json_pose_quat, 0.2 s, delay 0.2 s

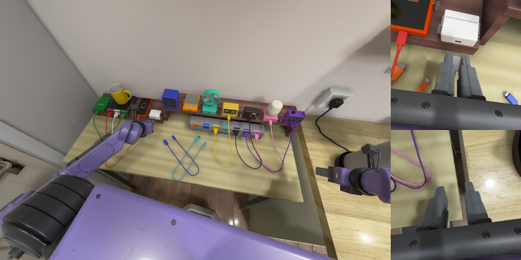R 401 -389 147, 44 6 -90, 12 -99 0, 28. L 475 360 63, 71 8 -70, 12 -99 0, 11. Base. Head 16 57. Camera 117 19 679, 52 15 -84, 28 -96 0
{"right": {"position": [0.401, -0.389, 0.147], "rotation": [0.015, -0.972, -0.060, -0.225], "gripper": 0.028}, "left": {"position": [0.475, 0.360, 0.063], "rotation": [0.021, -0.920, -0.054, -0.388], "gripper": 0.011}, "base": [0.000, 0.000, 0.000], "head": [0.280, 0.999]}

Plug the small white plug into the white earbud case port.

{"left": {"position": [0.494, 0.363, 0.064], "gripper": 0.006}}
